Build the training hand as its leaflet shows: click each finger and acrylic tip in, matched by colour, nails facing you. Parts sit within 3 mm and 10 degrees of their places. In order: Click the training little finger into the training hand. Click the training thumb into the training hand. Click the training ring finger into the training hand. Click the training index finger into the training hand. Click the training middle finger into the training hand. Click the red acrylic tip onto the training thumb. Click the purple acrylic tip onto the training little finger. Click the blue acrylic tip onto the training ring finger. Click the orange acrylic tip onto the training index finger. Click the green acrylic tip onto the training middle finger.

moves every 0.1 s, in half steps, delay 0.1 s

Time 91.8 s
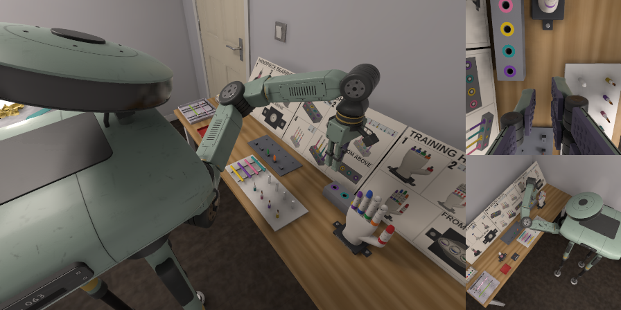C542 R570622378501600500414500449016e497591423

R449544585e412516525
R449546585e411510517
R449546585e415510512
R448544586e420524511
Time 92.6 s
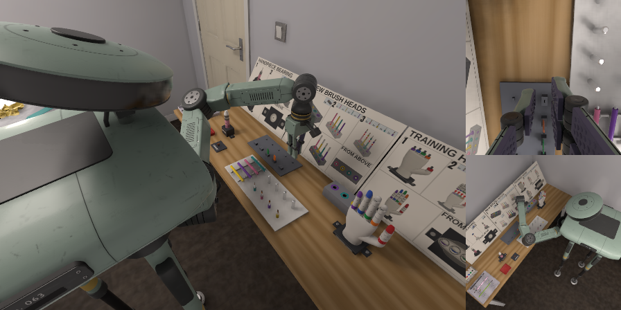C542 R550641413500600500414500450016e462598430

R452544581e444532500
R455544577
R462542562
R473542545
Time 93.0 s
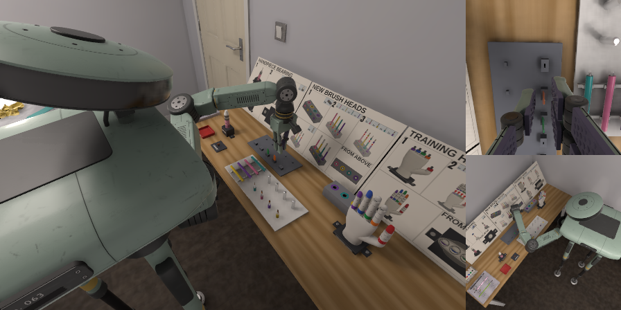C542 R539650431500600500414500450016e450603429

R487538523
R497530508
R499516502
R500504500500502500500
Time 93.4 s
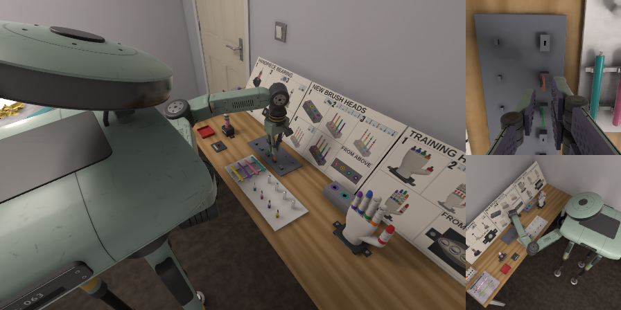C542 R536658437500600500414500450016e446607429

hold
R501500498500500500500
hold
hold
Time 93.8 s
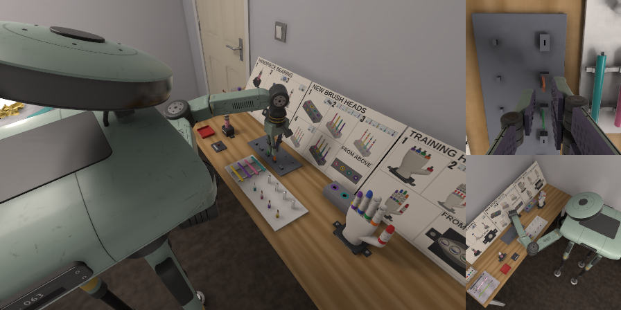C542 R536658437500600500413500450016e446608429

R498516499
R498532499
R498538499
R500530500
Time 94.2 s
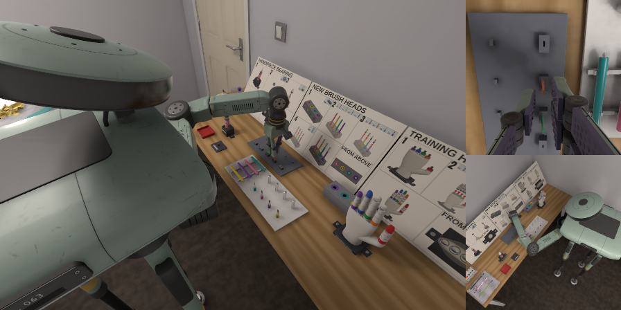C542 R536662437500600500413500450016e446609429

R500518500
hold
hold
R500500500500502500484
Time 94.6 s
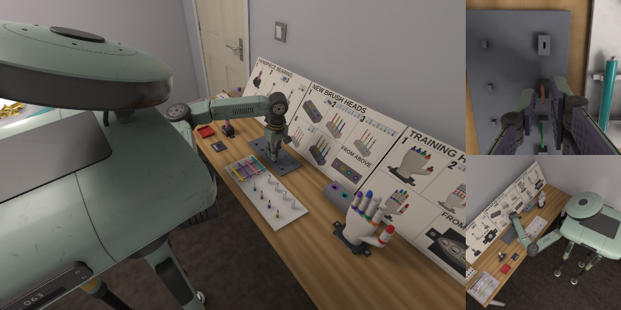C542 R536666437500600500413500450016e446611430

hold
R500500500500500500500
hold
hold
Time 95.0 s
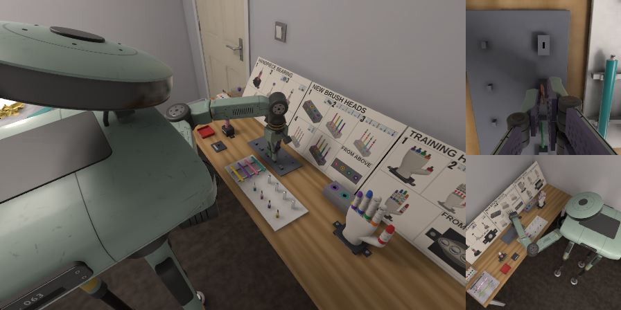C542 R536666437500600500413500451003e446611430

hold
hold
hold
hold
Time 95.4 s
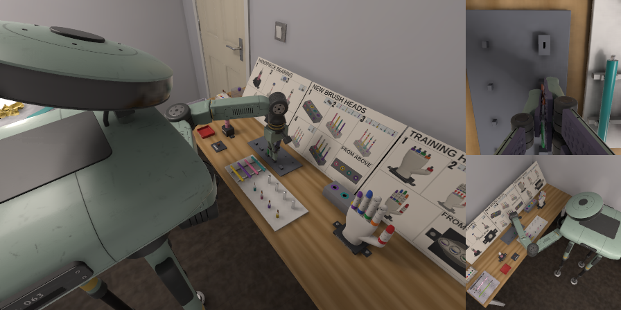C542 R536666437500600500413500450001e446611430

hold
R500482500
R500462497
R503438490
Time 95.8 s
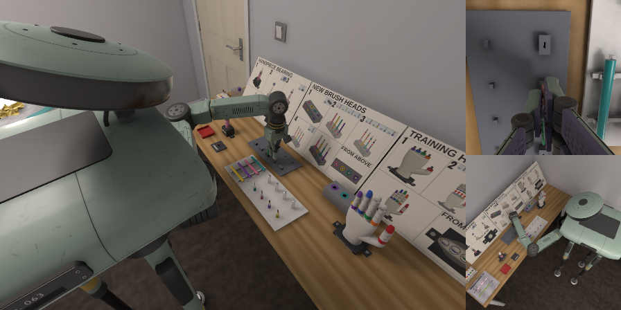C542 R536664437500600500413500450001e446611430

R510428477
R521432450
R529448424
R535458406
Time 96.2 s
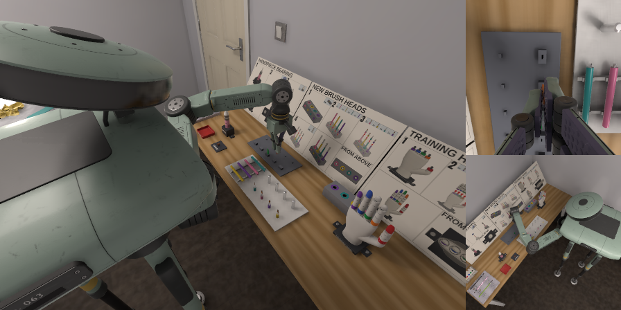C542 R538650429500600500413500450001e448604429

R537464404
R540464400
R540466400
R539466401
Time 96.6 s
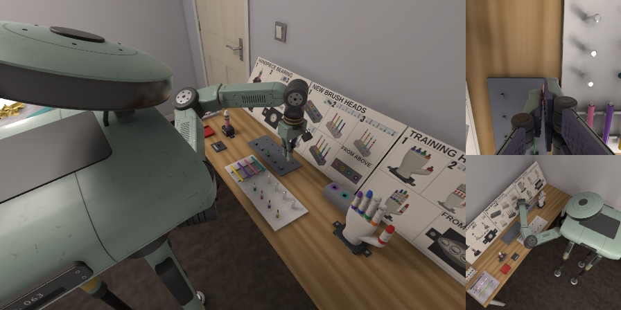C542 R546642409500600501413500450001e457596429

R538466403
R539464398
R539466401
R539466401498498499500e579478483
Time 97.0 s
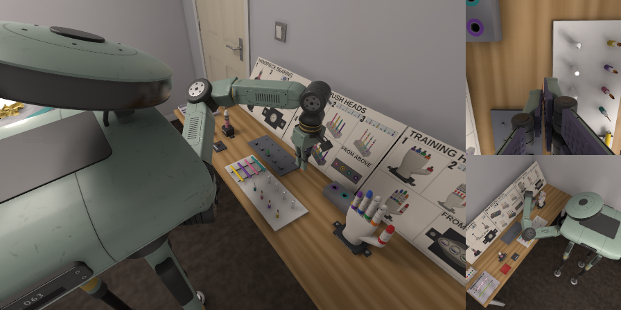C542 R554635388500600501413500450001e471588427

R539466401e588494485
R538466400e590486476
R539464401e595486470
R538464403500500500500e595492465
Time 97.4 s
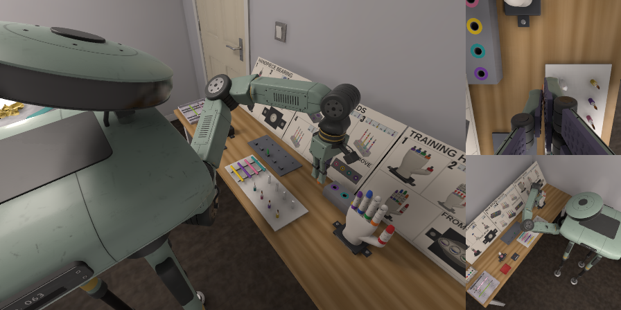C542 R562628368500600500414500450001e489584422

R539466401e591484455
R540466400e591486449
R539466401e591494445
R537468410e580492443
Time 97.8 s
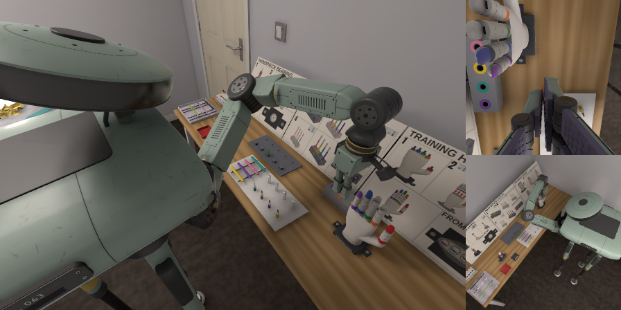C542 R569621347499600501414500450001e508581413

R540472420
R551478448
R560486478
R564496509498498499500
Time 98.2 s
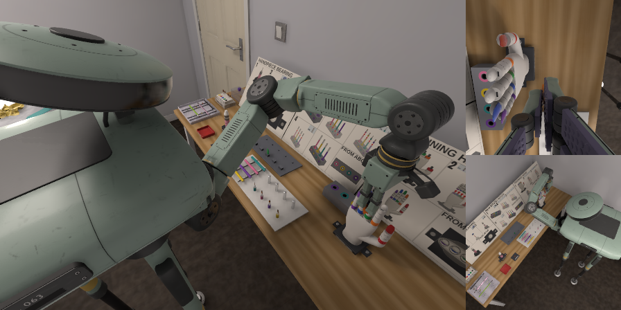C542 R579615333499600501414500450001e522578401

R557502524
R543504526
R528502519
R514502511
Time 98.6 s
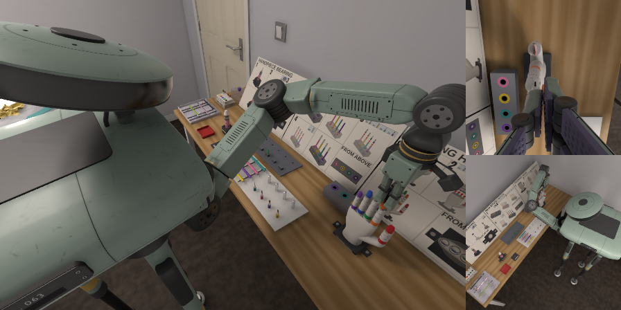C542 R589615337499600500414499449001e527580397

hold
hold
hold
R502504501
R503510502
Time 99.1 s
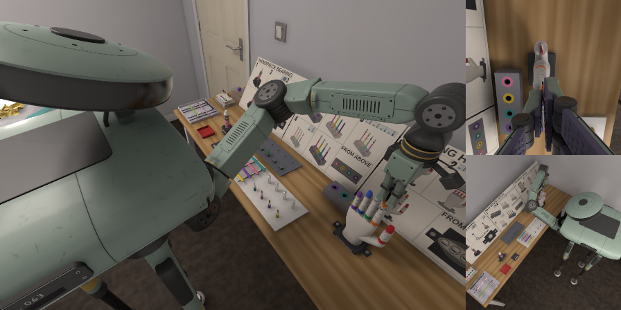C542 R590616338500600500414500449001e527580397

R503514502
R502514501
R500514500
R500512500
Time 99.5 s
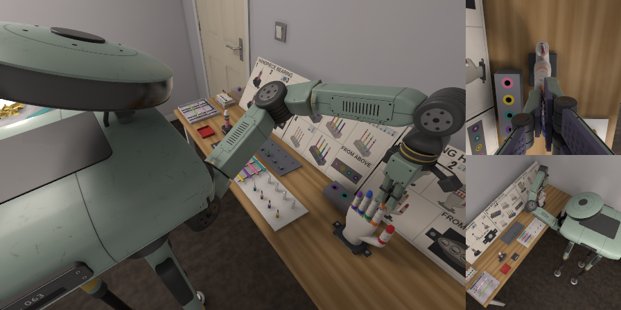C542 R591618338500600500414500449001e527581398

R500512500
R500514500
R500518500
R500520500
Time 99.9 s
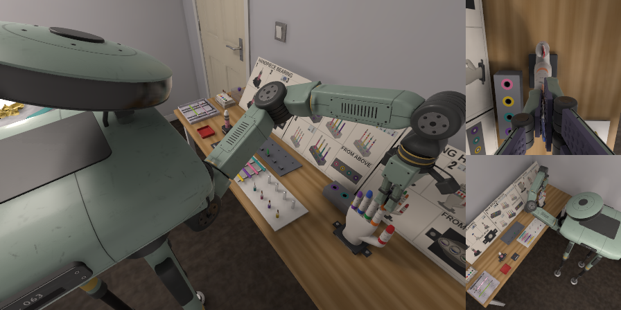C542 R591620338500600500414500449001e527582398

hold
hold
R500506500
R500498500
hold
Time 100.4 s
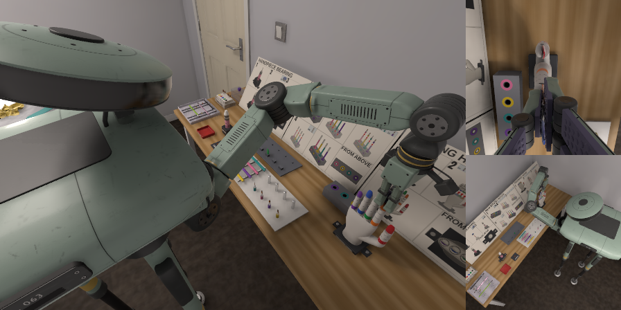C542 R591620338500600500414500449001e527582398

R500498500
hold
hold
R500498500500500500510
hold
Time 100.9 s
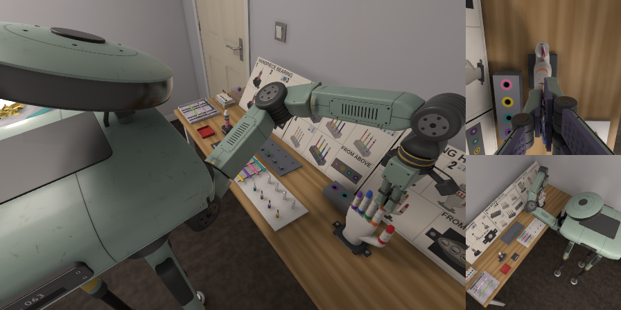C542 R591620338500600500414500449002e528582398

hold
hold
R500490500
R498474499
